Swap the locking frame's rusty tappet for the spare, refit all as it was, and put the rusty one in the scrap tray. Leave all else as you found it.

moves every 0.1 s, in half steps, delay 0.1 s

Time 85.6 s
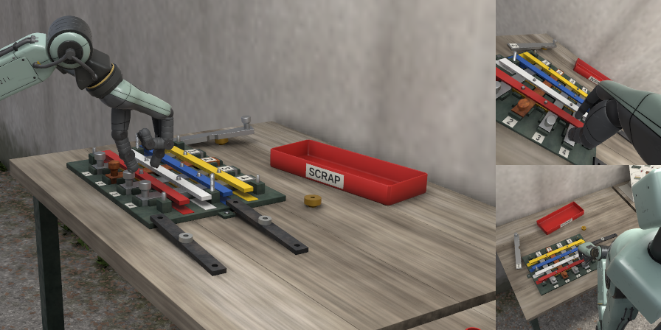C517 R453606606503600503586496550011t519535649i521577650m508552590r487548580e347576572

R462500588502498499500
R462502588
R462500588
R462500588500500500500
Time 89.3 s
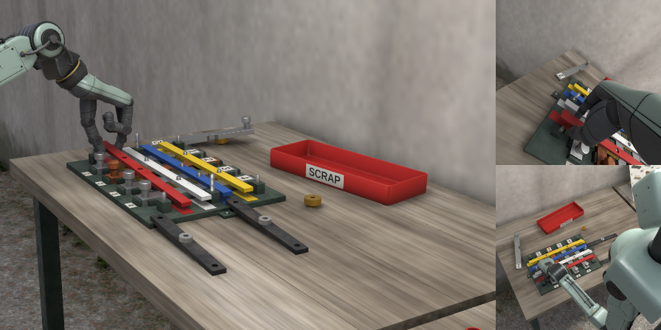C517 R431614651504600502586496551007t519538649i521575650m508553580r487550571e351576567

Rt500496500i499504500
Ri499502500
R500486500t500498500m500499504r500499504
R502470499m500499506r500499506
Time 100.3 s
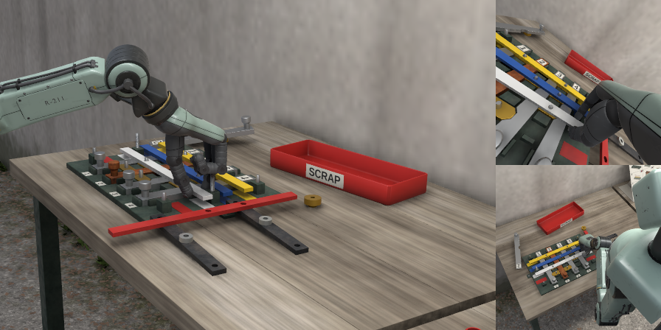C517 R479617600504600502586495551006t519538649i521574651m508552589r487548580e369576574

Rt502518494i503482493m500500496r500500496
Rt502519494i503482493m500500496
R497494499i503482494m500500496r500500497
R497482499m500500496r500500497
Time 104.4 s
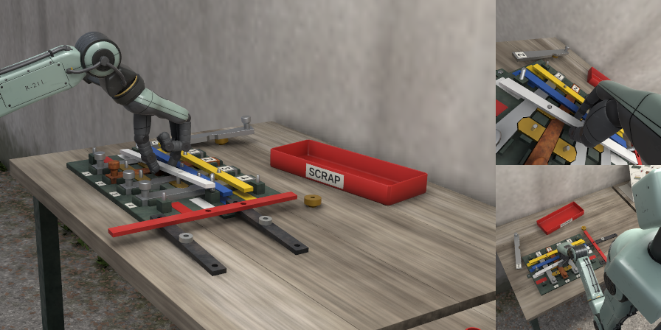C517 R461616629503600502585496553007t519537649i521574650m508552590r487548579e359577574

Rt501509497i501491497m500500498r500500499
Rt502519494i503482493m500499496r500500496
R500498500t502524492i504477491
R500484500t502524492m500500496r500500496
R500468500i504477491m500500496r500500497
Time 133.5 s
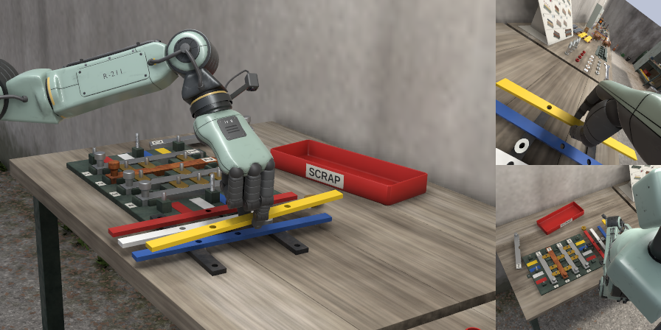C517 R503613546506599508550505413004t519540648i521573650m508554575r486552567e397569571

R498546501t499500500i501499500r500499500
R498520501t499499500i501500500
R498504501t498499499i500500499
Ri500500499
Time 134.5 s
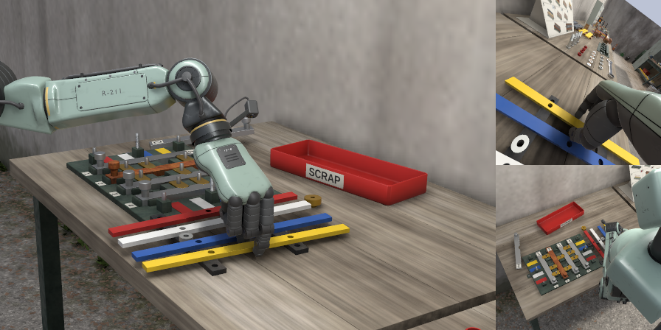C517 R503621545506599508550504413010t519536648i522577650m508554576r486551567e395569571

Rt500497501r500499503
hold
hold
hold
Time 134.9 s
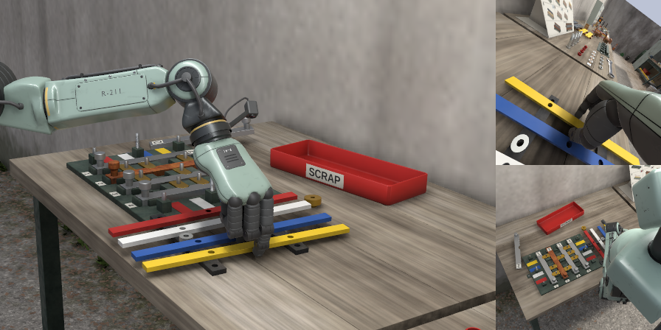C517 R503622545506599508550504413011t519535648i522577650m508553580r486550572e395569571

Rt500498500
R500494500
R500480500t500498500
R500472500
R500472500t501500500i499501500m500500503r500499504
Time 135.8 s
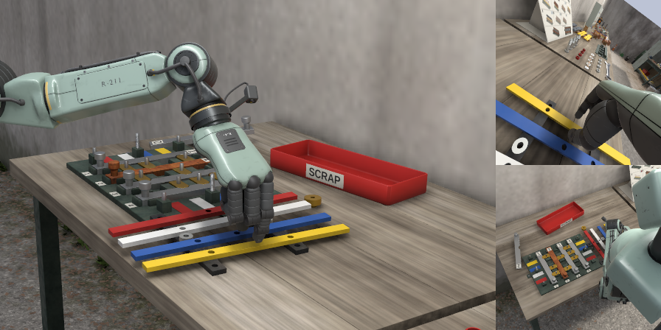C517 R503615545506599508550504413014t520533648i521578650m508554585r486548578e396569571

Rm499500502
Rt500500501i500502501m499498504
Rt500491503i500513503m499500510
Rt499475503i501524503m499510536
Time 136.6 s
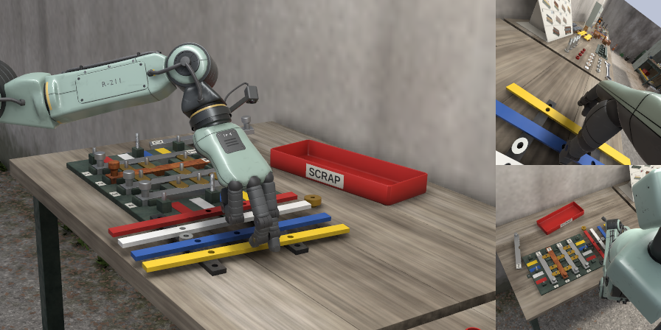C517 R503615545506599508550504413107t519490648i529620651m507613650r486548579e396569571

Rm501513499
hold
Rm500504500
R497492503500498500500t500507501i500497501m500495500
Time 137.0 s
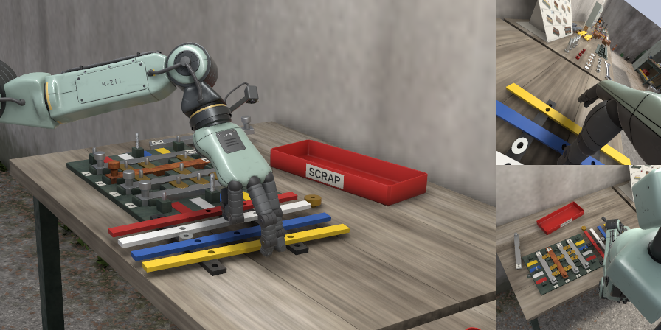C517 R503615545506599508550504413115t519487647i530626649m508625649r486548579e396569571

R491474510500492500500t500511501i500494501m500491500
R484460519500484500500t500512501i500491501m500489500
R477452528500474500500t500511500i500491499m500489500
R469458536502466499500t500510500i500491499m500489500
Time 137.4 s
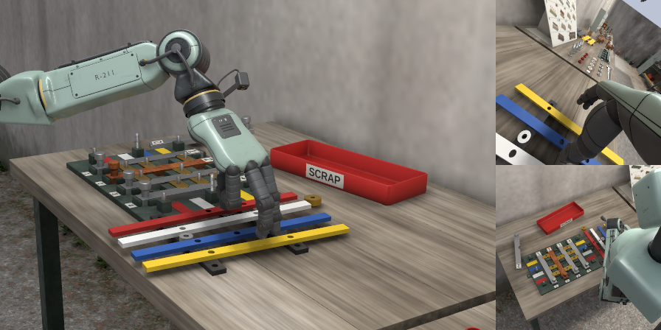C517 R500608549505600508560503420093t519501649i530615650m508613649r486548579e392571571

R469476540501464497500t500510500i501490500m500489501
R467494541499462498500t500511500i501490500m500490500
R467500541500462500500t500511500i500490500m500490500
R467502541502462499500t500510500i500490500m500490500
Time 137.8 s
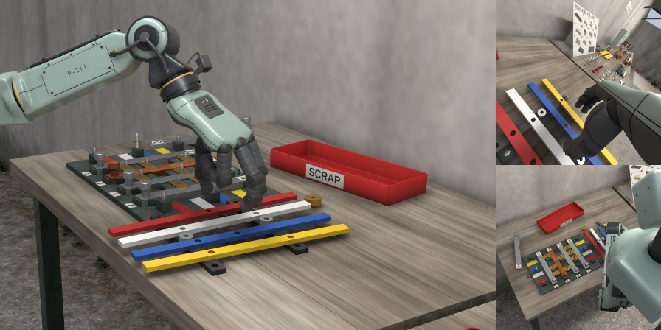C517 R492604558504599509580502440066t519515649i531602650m508599650r486548579e381574572

R467502541502462499500t500509500i500490500m500489500
R466500539502464499500t500508500i500489500m500489500
R467500541501464497500t500509500i500489500m500490500
R467500541499462498500t500507500i500490500m500495500
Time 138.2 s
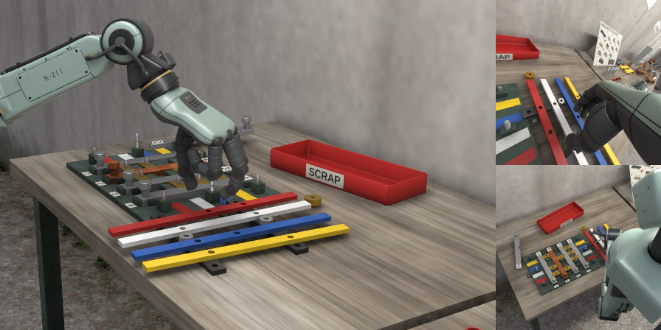C517 R485604567503599510594501466042t519526649i531588650m508585650r486548579e372575572

R467500541500462500500t500503500i500495500m500497500
R469500540502462499500i500499500
R468502538502464499500t501507499i499497500m500495499r500500499
R467500541499464498500t500502500i500499500m500499500r500500501
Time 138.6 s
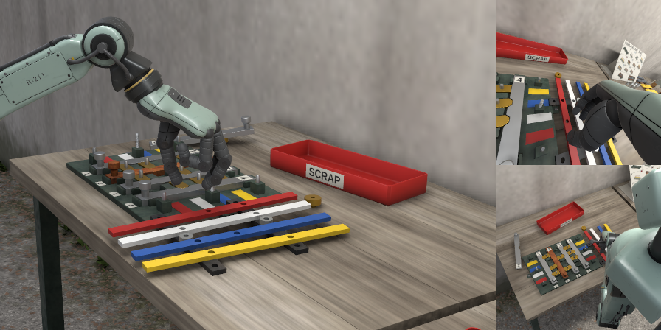C517 R477604577501599510600500494032t519531649i531583650m508581650r486548579e366576573

R465502542499462498500m500501500
R467500541500462500500t500498500
R467500541500462500500
R469500540499462498500t500499500
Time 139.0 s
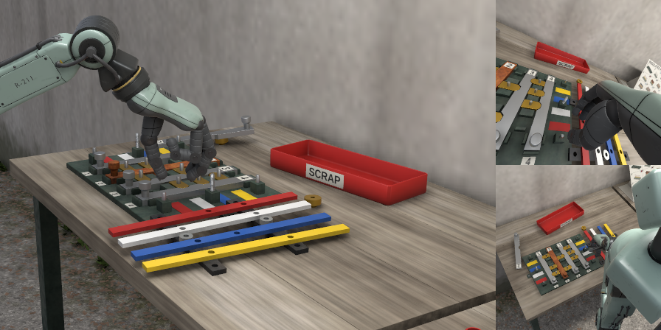C517 R470604586499600509597499523032t520531648i531582650m508582650r486548580e361577573

R467500541499464498500
R467500541500464500500
R467502541500462500500
R467502541499462498500
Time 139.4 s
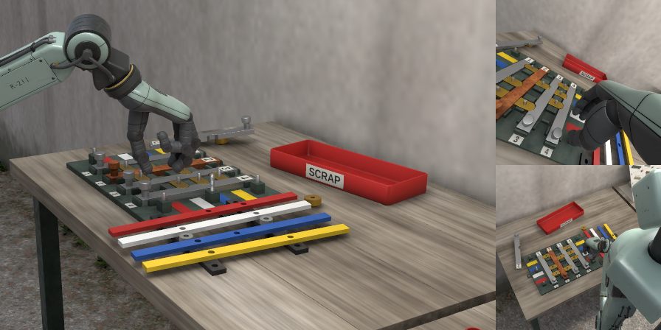C517 R462604595498600507586498550032t519530649i531582650m508582650r486548580e358577573

R467500541499464498500
R467498541500464500500
R467500541500462500500
R467500543499462498500
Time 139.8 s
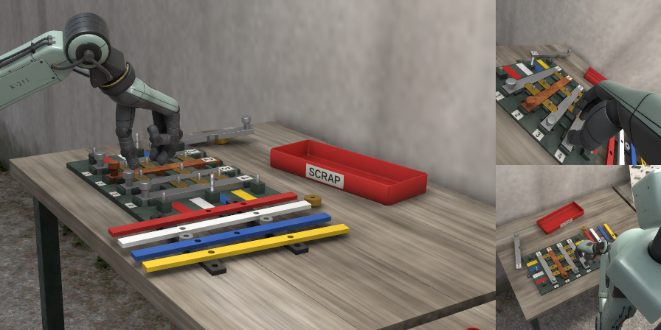C517 R454604604498600506568497573032t519530649i531582650m508582650r486548580e358577573

R467500541497464499500
R467500541497462499500
R467500541499462498500
R467500541499464498500
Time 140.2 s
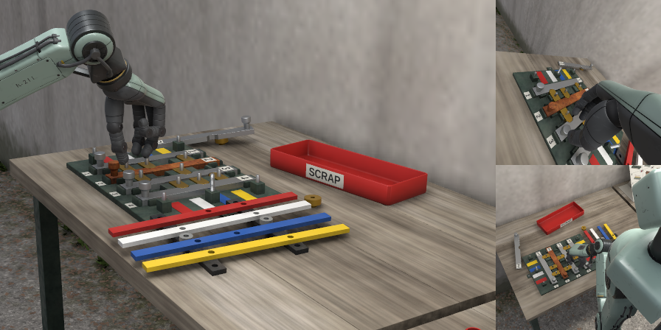C517 R447605613499600503544498590032t519530649i531582650m508582650r486548580e358577574

R467500541497464499500
R469502540497464499500
R472508537497466499500
R475516529498472501500
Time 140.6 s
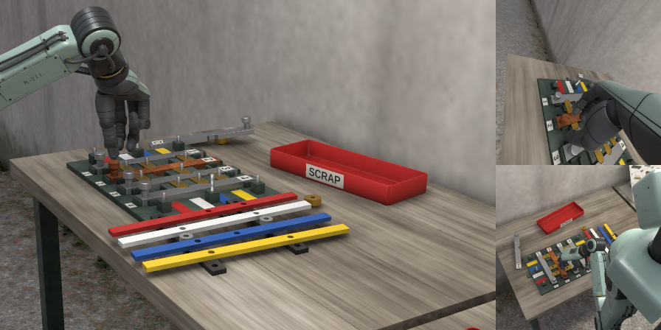C517 R440605622500600500518500598032t519530649i531582650m508582650r486548580e360577574

R482526520500482500500
R492528512500492500500
R497518503
hold
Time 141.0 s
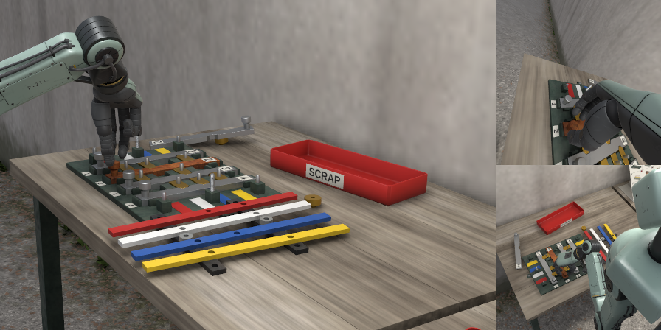C517 R438610625500600499509501600032t519530649i531582650m508582650r486548580e360577574

R500500500502500499500
hold
hold
R500512500
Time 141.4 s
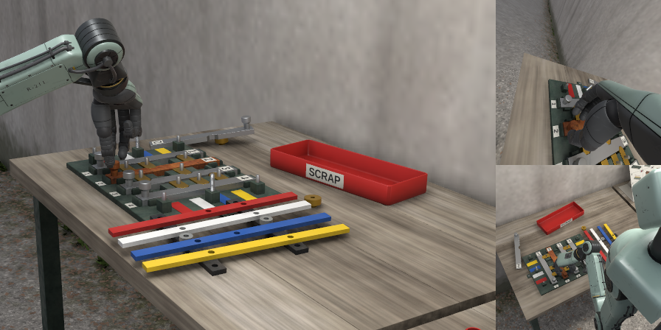C517 R438610625501600500509500600032t519530649i531582650m508582650r486548580e360577574

R500522500t500502500i500498500m500499500
R500526500501498502500t500505500i500495500m500495500
R502524499t500505500
R502514499t500504500i500495500m500495500
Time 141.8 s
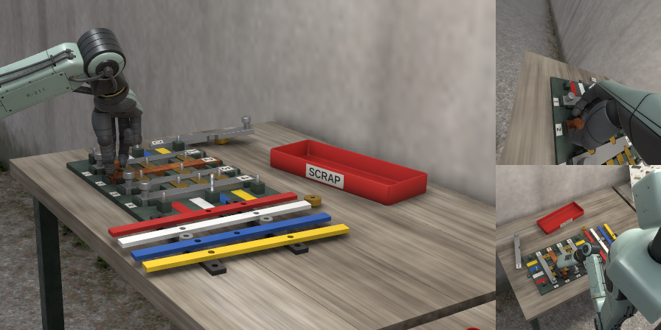C517 R438616625500600501508499600024t520534649i531578650m508578650r486548580e359577574

R500504500t500504500i500495500m500495500
Rt500504500i500495500m500495500
Rt500504500i500495500m500495500
Rt500499500i500495500m500495500
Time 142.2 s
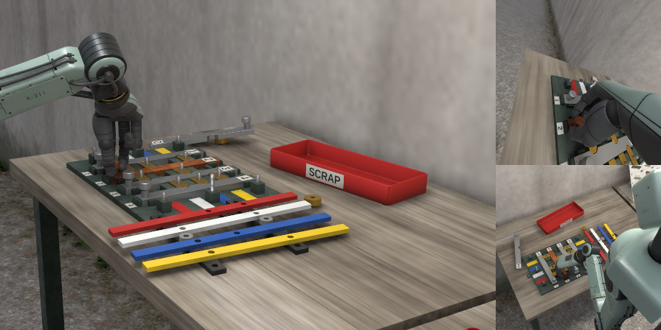C517 R438616625500600501509500600015t520538649i531572650m508573650r486548580e359577574

Rt500501500i500497500m500498500
Rt501510497i499496498m500497498r500500498
Rt502521494i498493497m500494496r500500496
Rt502526491i498490496m499490495
Rr500500496
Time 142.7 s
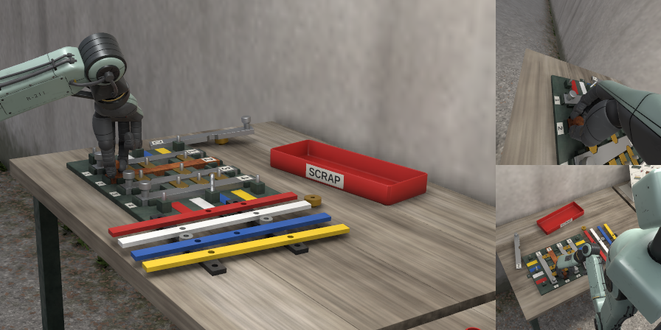C517 R438616625500600500509500600009t520541648i531569649m508570649r486548577e359577574

Ri498489496m500489496r500500497
Ri498488496r500500497
R501496504m500493497r500501497
R501490504499500503500r500501497
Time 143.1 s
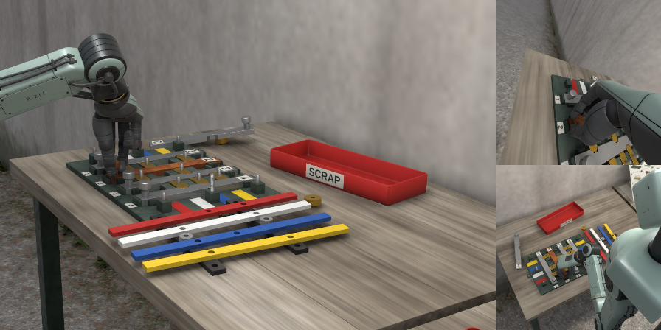C517 R438617625500600500509500600006t520543648i531569649m508567649r486548574e359577574

R504480505496500506500r500501497
R507470508494500511500
R508464510492500514500r500501497
R509466507492500512500
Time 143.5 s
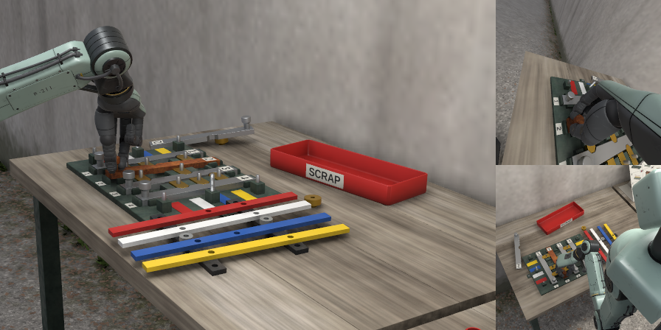C517 R438613625493600496509504600006t520543648i532569650m508567649r486550570e366576576

R507472506493500509500
R501482502m500492495r500501499
R494492496
R486496491
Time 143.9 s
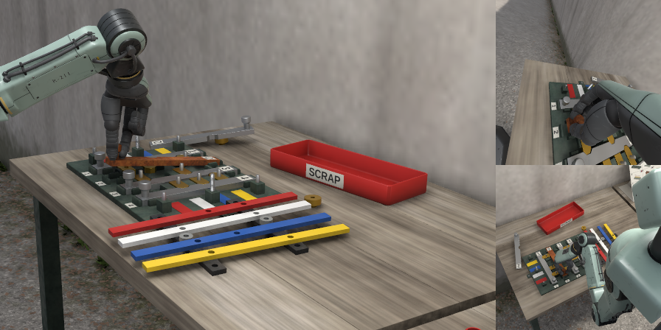C517 R438608626487599492509509599006t520543648i532569650m508567649r486551567e369576577

R480496488
R482498488504498500500
R486496486508498503500
R490502485512500504500
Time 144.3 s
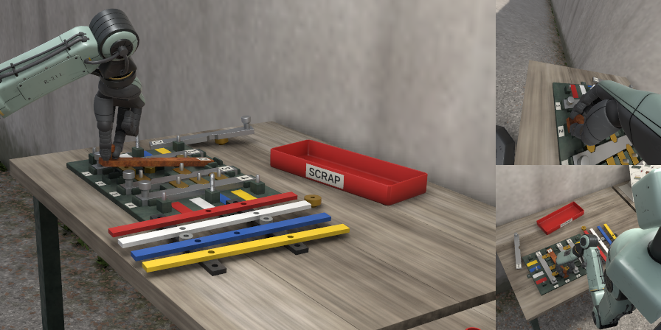C517 R435608623487599495508507599006t520544648i532570650m508567649r486551567e365576576

R493510483518500502500
R495514487522500500500
R496514491522502500500t501520493i496487495
R498512494515502500500
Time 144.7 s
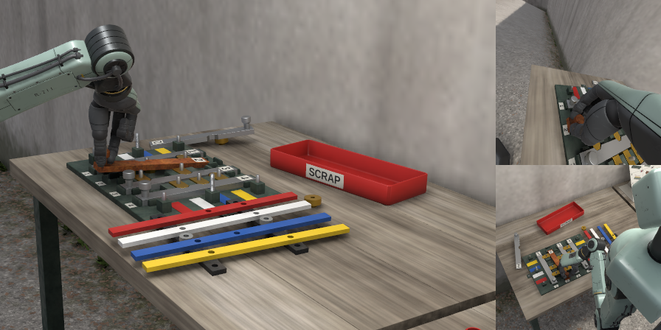C517 R433611621485599508509493599006t520544648i532570650m508568650r486551567e361577574

R499512496511502500500t501515495i498490496m499493496
R499506498506500500500t501505499i500496499m500498499
Rt501500500i501500500m500501500
Rt500500499i500501500
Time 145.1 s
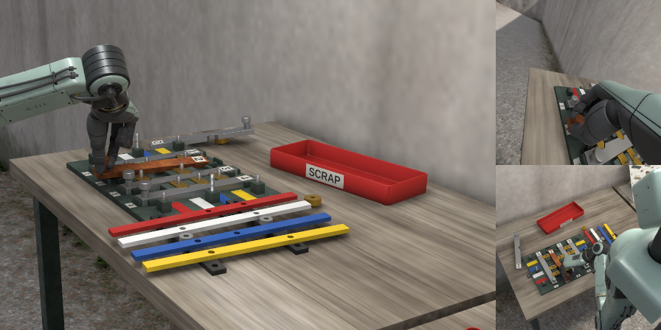C517 R433613620485598515510486599007t520543648i532570650m508568649r486551567e360577574

Rt500500499i500501500m500502500
Rt500500499i500502500
Rt500498500i500504501m500503500
Rt500494500i500510500m500508499r500499504
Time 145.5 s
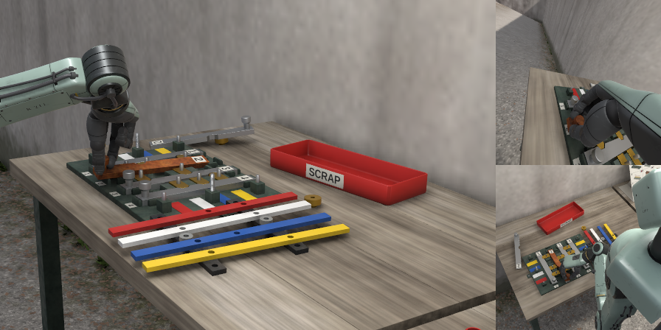C517 R433613620485598515510486599012t520540648i532571650m508571650r486551567e360577574

Rt500488501i500514500m501513499r500499506
Rt499491501i499509500m500510500r500499506
Rt499496500i499502500m500503500r500499507
Rr500499506
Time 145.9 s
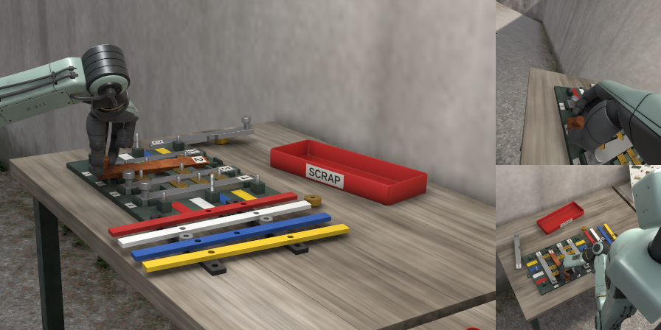C517 R433613620485598515510486599034t520530649i531584650m508584649r486550574e360577574

Rt500501500m500498500r500499505
hold
hold
hold
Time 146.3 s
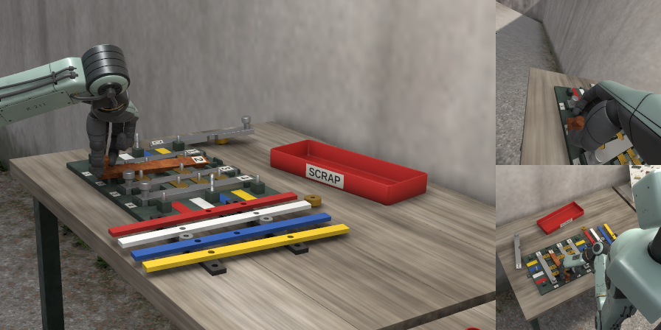C517 R433613620485598515510486599032t520531648i531582650m508582649r486549580e360577574

R500482500
R500464500t500498500i500502500m500502500
R500458500
R500460500t500498500i500501500
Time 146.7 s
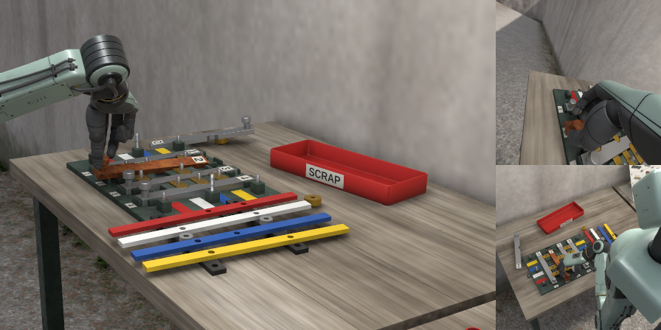C517 R433607620485598515510486599034t519530648i531583650m508583649r486549580e361577574

R501466502500498500500
R503476501
R503486501
hold
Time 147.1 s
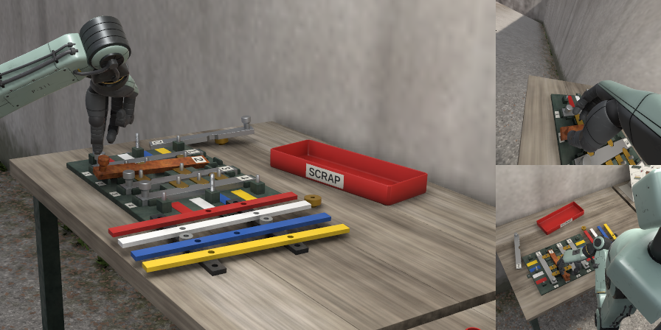C517 R434601620485598515509486599036t519529648i531584650m508583649r486549580e363576574

hold
hold
R500502500
Re497494499
Re496484500
